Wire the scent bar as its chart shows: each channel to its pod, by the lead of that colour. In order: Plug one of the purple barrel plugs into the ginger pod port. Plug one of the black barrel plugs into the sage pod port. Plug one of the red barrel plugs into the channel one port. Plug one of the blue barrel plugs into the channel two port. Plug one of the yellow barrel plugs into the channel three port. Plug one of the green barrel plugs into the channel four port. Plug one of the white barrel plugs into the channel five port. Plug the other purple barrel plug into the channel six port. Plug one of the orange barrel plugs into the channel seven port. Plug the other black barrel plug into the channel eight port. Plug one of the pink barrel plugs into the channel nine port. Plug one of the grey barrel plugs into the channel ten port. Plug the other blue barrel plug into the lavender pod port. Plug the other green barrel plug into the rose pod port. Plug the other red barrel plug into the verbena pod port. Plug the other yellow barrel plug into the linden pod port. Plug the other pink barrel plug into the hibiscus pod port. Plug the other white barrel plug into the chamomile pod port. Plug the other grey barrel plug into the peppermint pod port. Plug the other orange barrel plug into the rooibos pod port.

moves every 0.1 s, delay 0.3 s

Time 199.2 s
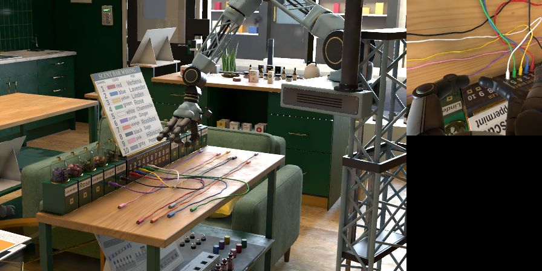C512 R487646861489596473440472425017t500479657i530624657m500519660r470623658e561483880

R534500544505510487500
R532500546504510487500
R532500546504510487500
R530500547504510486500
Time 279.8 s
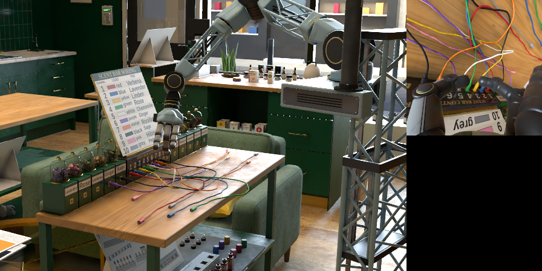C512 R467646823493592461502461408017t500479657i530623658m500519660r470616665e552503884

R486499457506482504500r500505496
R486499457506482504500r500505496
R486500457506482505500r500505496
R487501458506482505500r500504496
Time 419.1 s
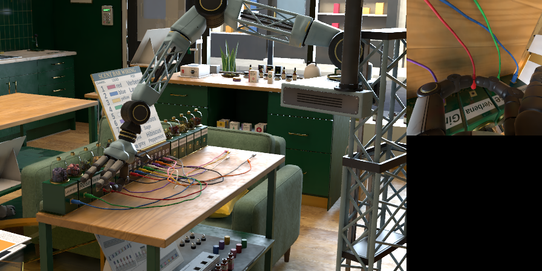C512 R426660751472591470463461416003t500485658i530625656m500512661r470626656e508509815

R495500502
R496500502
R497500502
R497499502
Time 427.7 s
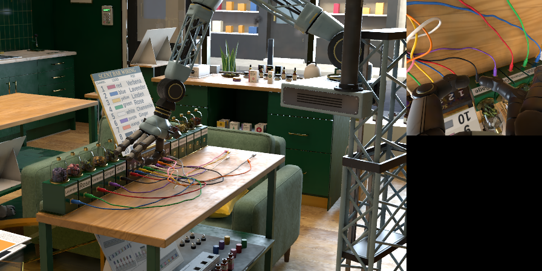C512 R454646792467593483446467423018t500478658i530624657m500519660r470625657e524476820

R529500550503509498500
R529500549502508498500
R529500549502509497500
R529500550503509497500
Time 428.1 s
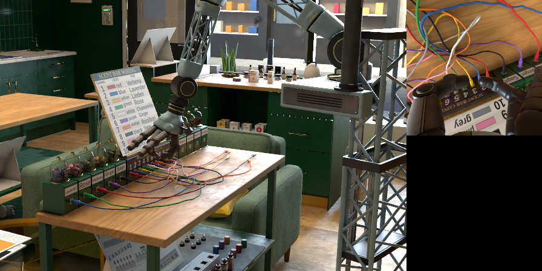C512 R464646809468594490437471428018t500478658i530624657m500519660r470625657e527472823

R529500549503509498500
R528500548502509498500
R529500550502509497500
R529500551502509497500
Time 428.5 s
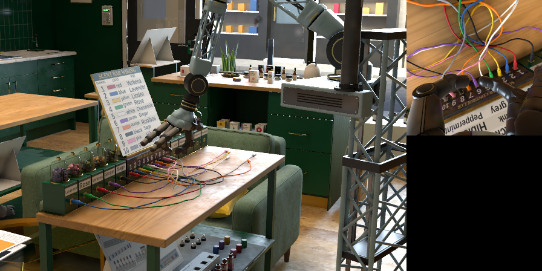C512 R476646830470595496428475436018t500478658i530624657m500519660r470625657e532469830

R529500549502508497500
R529500548502508498500
R529500550502509498500
R529499549502509497500
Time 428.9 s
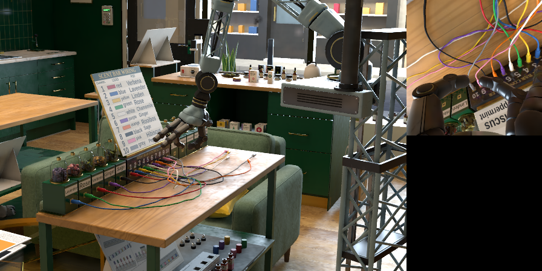C512 R487646850473596502419479445018t500478658i530624657m500519660r470625657e537468839

R528499549502509497500
R529500549502509497500
R529500550502509497500
R529500550502509497500
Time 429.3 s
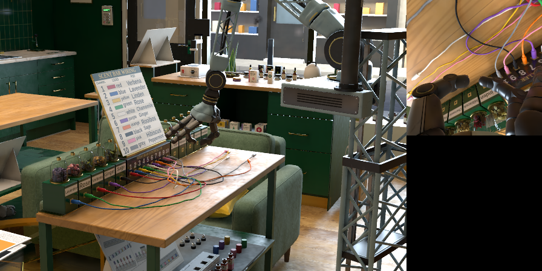C512 R500646872477597508412483456018t500478658i530624657m500519660r470625657e546467851

R529501549501509497500
R531502548501509497500
R531504548501508497500
R531506546501508498500
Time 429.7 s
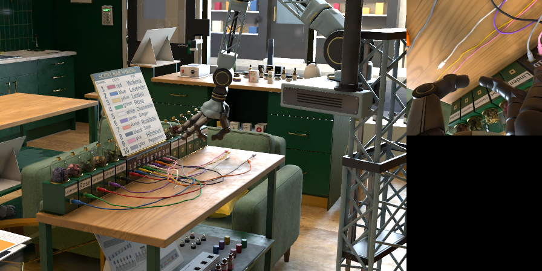C512 R512646892482598513407487467018t500478658i530624657m500519660r470625657e554468862

R527508543501507498500
R523510539501506498500
R516512531501504499500
R511512524501503499500
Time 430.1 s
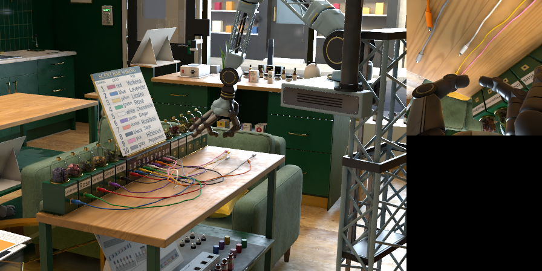C512 R524648911487598516403491478018t500478658i530624657m500519660r470625657e563472873

R507509515
R503504507
R501501501
hold
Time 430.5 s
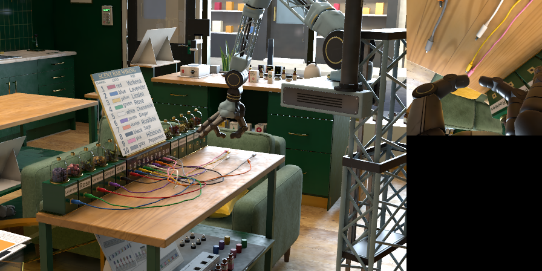C512 R530652923490598517402493483018t500478658i530624657m500519660r470625657e566477879

hold
R499511500500505500500t500502500m500498500
R499523500500510500500t500502499i500499501m500496498r500499501
R498531500500511500500t500501500i500501500m500499500r500500501
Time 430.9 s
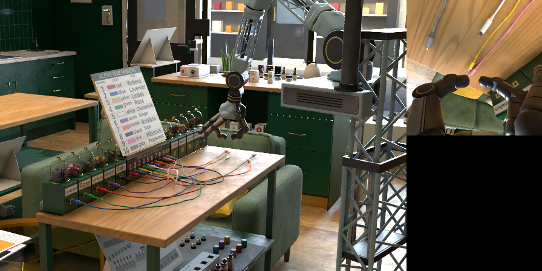C512 R531653924490598517402493483018t500478658i530624657m500519660r470625657e565477880

R498530500501508500500
R500524500501505500500
R500517500r500502498
R505509502r500502498
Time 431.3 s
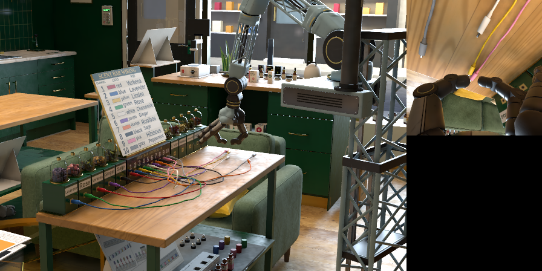C512 R530662924492598518400493494014t500480657i530625656m500517660r470624658e557486879

R510503502r500505495
R510501501r500502498
hold
R497500498
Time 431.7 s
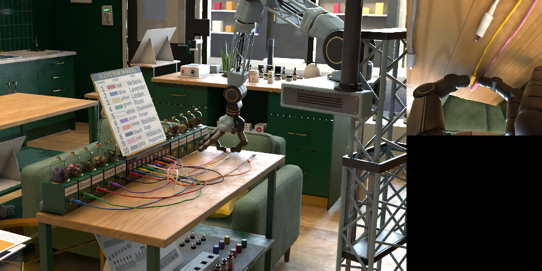C512 R532668924492598519400493497015t500480658i530624658m500518660r470623658e555490880

R494500497
R495501498
R498503499
R500505500
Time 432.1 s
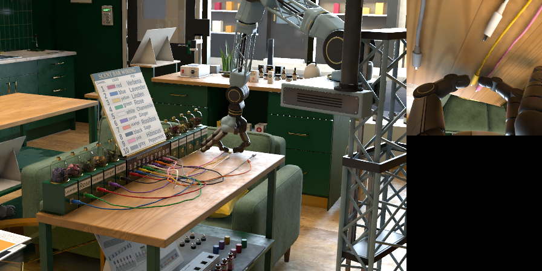C512 R533668924493598519400493497015t500480658i530624658m500518660r470623658e555490880

R501506500
hold
hold
R500503500t500500501
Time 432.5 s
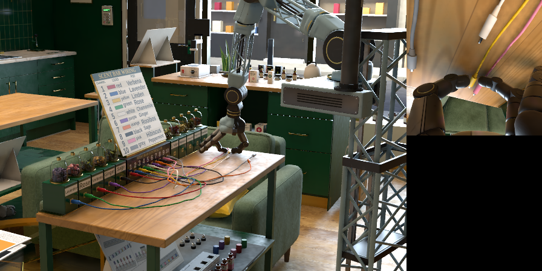C512 R532669923493598519400493497015t500480658i530624658m500518660r470623659e553491879

hold
hold
R499503499t500502501i500501499m500498501r500502498
R499503497t500504501m500496501
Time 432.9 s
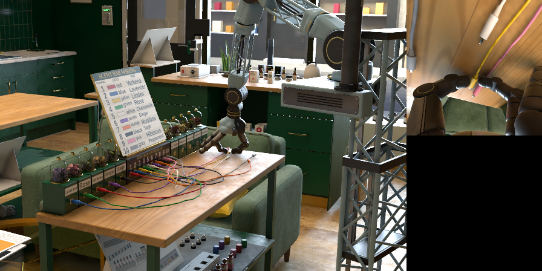C512 R532669923493598519400493497014t500480657i530624658m500517659r470623659e553491879

Rm500496501
Rt500503501m500495500
Rt500501500m500496498r500502498
Rt500507496i500498501m500486492r500499501
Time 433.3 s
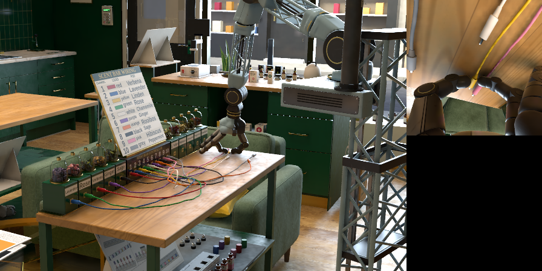C512 R532670923493598519400493497010t500482657i530623658m500516660r470622659e553491879

Rt500513493i500495504m500477486r500496504
Rt500514492i500492506m500476484r500492506
R499499500t500514492i500493505r500491507
R500496500t500515492i500494505m500476485r500492506
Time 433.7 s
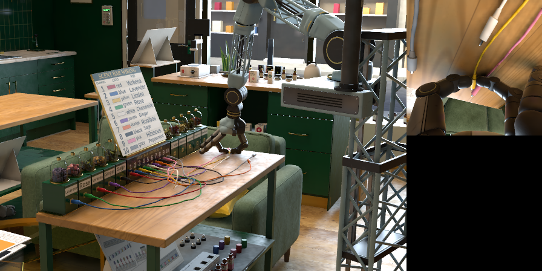C512 R532670923493598519400494497004t500484656i530620661m500512659r470621661e553491879

R501492500i500495504r500492505
R501488500t500515491i500497502m500476484r500495503
R500485500t500514492i500497502m500477485r500495503
R500483500t500511494i500497502m500482489r500492504
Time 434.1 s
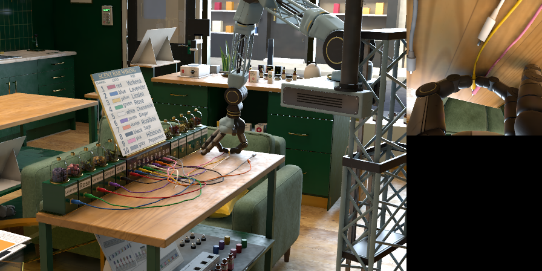C512 R532668923492598519400493497003t500485657i530611668m500511659r470611668e554489879

R500483500t500508496i500496502m500487493r500492505
R500485500t500507496i500498501m500488493r500494503
R500490500i500499501r500496502
Ri500497502r500499500
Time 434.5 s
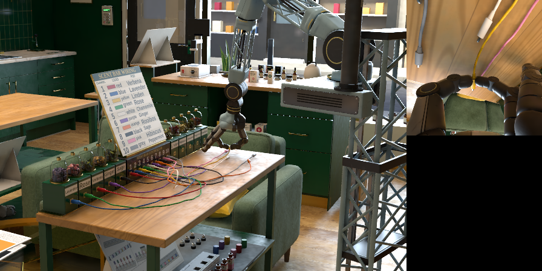C512 R532663923493598519400493497003t500485657i530608670m500511660r470604672e555485878

Ri500498501r500499500
Ri500501499r500499500
Ri500501499r500498501
R500494499500499501500i500498501r500497501
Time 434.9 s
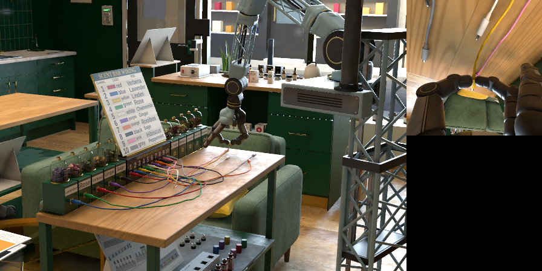C512 R532659923493598519400493497004t500484658i530604673m500511660r470598675e557482877

R499483498500496502500
R499470497499492503500
R498462495498488505500t500508496i500498501m500487493
R497459492497484506500t500511494m500483490r500501500
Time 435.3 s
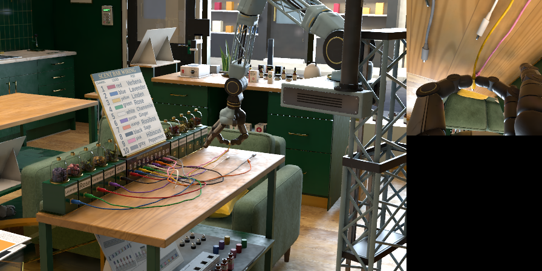C512 R532658922492598519400493496004t500484658i530603673m500511660r470595676e559479877

R494460486496482507500t500512493i500498501m500481488e562473514
R490465479496482507500t500514491m500478485e557480512
R484476469495481507500t500516490i500498501m500475483
R480486464495480507500
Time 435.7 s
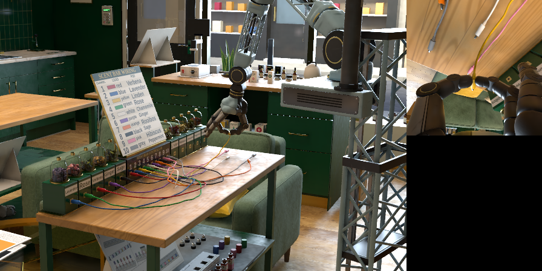C512 R530645920484598516403487482003t500485658i530601674m500511660r470594677e574470879

R477499463494481507500
R474507463494481507500i500499500
R473512464493481507500
R472514465493481506500i500498500
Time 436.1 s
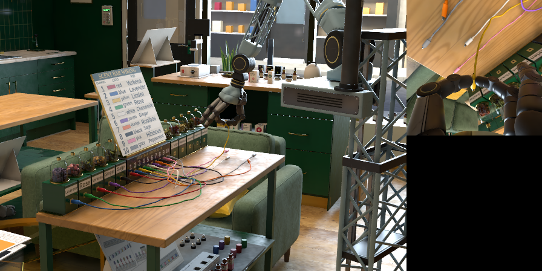C512 R524634907472596504413476456003t500485658i530599675m500511660r470595677e594466886

R471517468493481506500i500497501
R469519469493481506500
R469521471492481505500
R468523475492481505500e504563528
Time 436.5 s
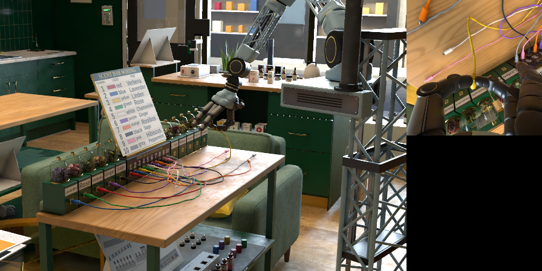C512 R513639893466593488430466437003t500485658i530597675m500511660r470595677e601480897

R466526479492481504500e491561521
R465527482493482503500e483559515
R466527486493485503500e482557511
R470524491495489502500e483551507
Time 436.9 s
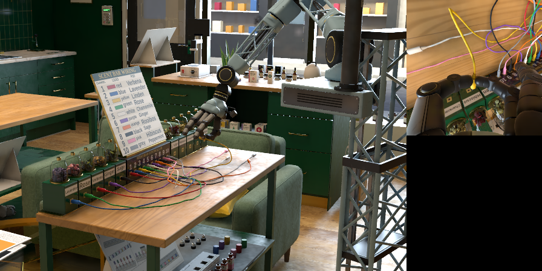C512 R500647882466589469451455425003t500485658i530596676m500511660r470595677e602504908

R477520496497494502500e482535502
R483514497e487521500
R492507499t500514492i500498501m500478486r500499500e492508499
R498502499t500512493i500497501m500481488r500498500e499503500
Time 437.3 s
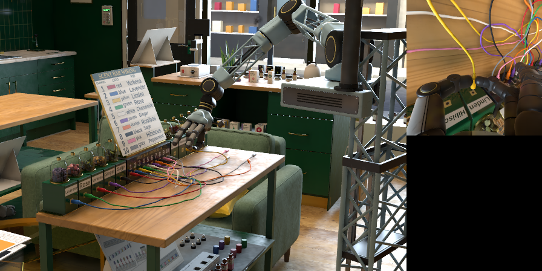C512 R487657877471585456467448421003t500485658i530596676m500511660r470595677e594523911

Rt500508495i500496502m500486492r500497501
Rt500507496i500498501m500487493r500499500
Ri500505498r500506498
Ri500516492r500516492
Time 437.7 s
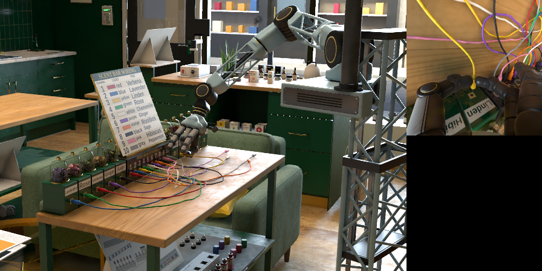C512 R484660876470584455468447421003t500485658i530593677m500511660r470593677e593526911

Rr500515492
Ri500515491r500515491
Ri500514490r500514490
Ri500514490r500514489
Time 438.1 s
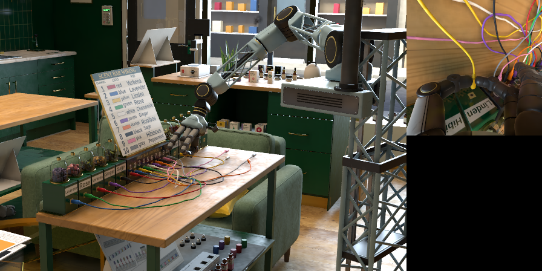C512 R484660876470584455468447421003t500485658i530599675m500511660r470599674e593526911

Ri500513490r500512490
Ri500508493r500507494
Ri500504496r500504497
R500500500500499499500
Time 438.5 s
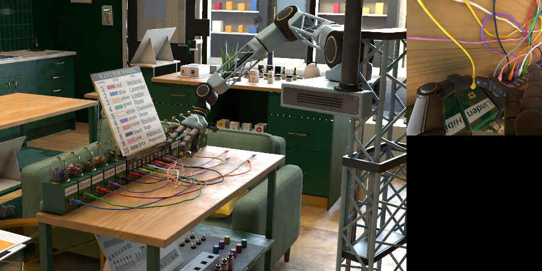C512 R484660876470584455468447421003t500485658i530620661m500511660r470620661e593526911

hold
hold
hold
R496499503501501500500
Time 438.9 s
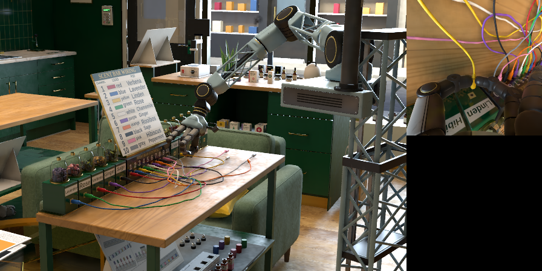C512 R484660876471585455468447421003t500485658i530623659m500511660r470625656e592526911

R491499505
R491499504
R495500502
R497500502
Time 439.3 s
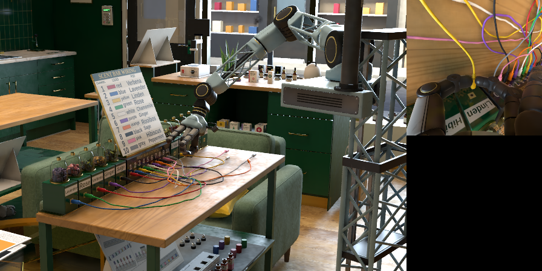C512 R484660876471585456468448421003t500485658i530623659m500511660r470625656e592526910

R496500502
R496500501
R497500501
hold
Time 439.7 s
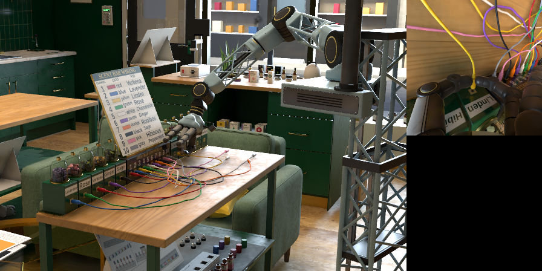C512 R481660878471585456468448421003t500485658i530623659m500511660r470625656e589526910

hold
R499500500
hold
hold
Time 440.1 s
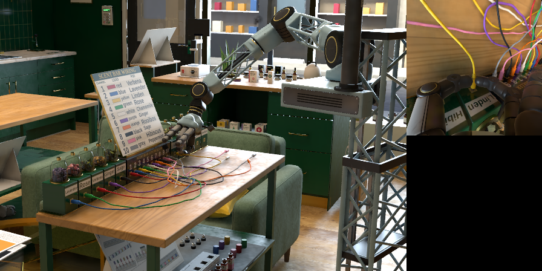C512 R480660878471585456468448421004t500485658i530623659m500511660r470625656e589527910

R499500500501500500500t500503498i500501499m500495497r500498502
R499499500501501501500t500507496i500498502m500489494r500493506
Rt500511494i500494505m500482489r500493506
R499500501t500515491i500492506m500478485r500492506
Rt500516490i500491507m500476483r500492506
Rt500517489i500492506m500474482r500492506
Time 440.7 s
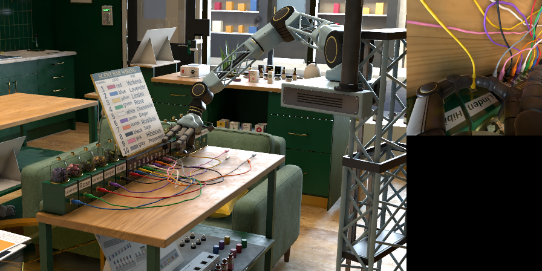C512 R480660878470585457467449421004t500485658i530621661m500511660r470621660e589526910

Ri500492505r500492506
R499500501500499500500i500496502
R497500501i500497502r500492505
R496500502i500494503r500492505
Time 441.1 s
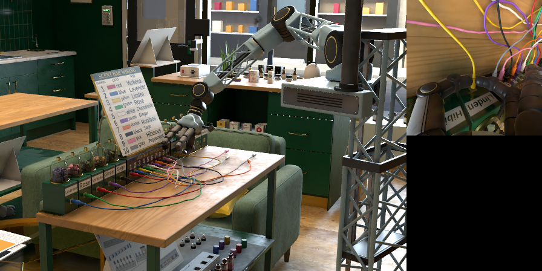C512 R480660878470585457468448421003t500485658i530611668m500511660r470616664e589526910

R494500502
R492500503501500499500i500496502r500492505
R491500504i500496502
R490500504501500499500
